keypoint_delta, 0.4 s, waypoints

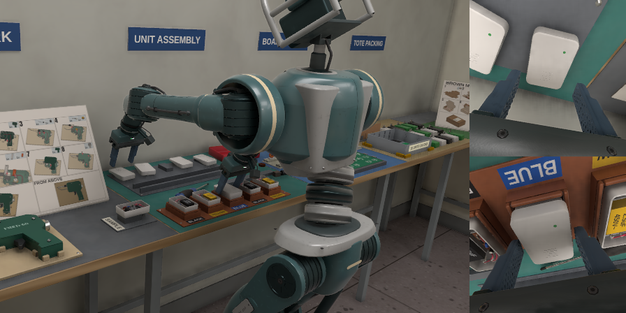R 30 569 1452, -27 92 29, -73 0 -69, 63. L -335 555 1579, -23 95 21, -66 0 -75, 64. Base. Camera 618, 3 30 95, 100 -9 0

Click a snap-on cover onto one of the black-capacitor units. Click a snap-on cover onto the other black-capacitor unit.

R476468539504501503498502496
